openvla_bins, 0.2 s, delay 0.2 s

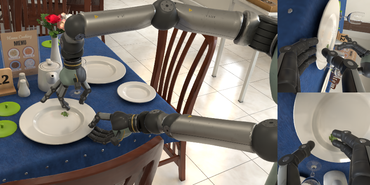R -236 33 1145, -9 85 52, -90 15 -40, 38, tips 0 -29 145, 23 26 146, 0 26 146, -23 103 129. L -156 116 1082, -91 10 39, -27 -87 -41, 10, tips 0 4 143, 23 -20 146, 0 -24 146, -23 -23 146. Camera 731, 9 -84 -53

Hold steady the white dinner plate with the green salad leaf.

128 128 128 128 128 128 76 128 128 128 128 128 128 128 128 128 128 128 128 128 128 128 128 128 128 10 128 128 128 128 129 128 128 129 128 128 129 128
